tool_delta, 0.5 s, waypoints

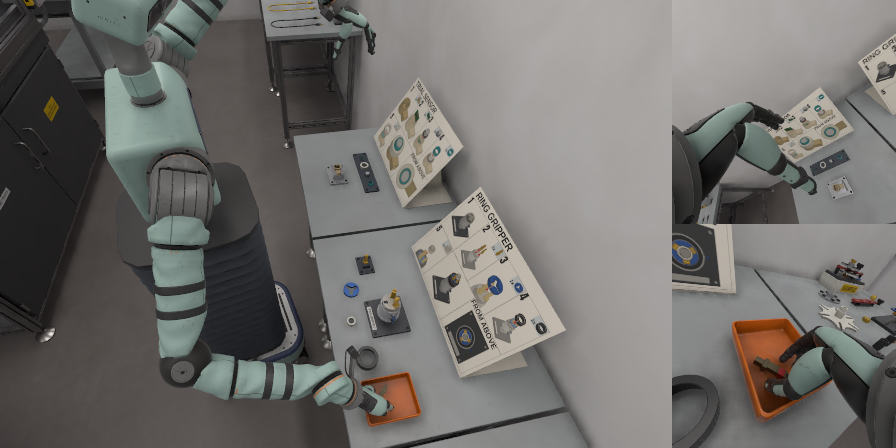R 129 944 210, 27 90 34, 78 0 -63, 18, tips 13 18 104, 13 60 105, 5 37 61. L 53 415 877, 0 100 0, -92 0 -39, 81, tips 13 10 103, 18 -89 104, 3 -90 105. Base. Camera 960, 2 78 63, 100 -2 0

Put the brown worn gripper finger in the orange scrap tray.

R504500492500500500490t500509499i501489499m500500500 L500500500500500500500 B500500500
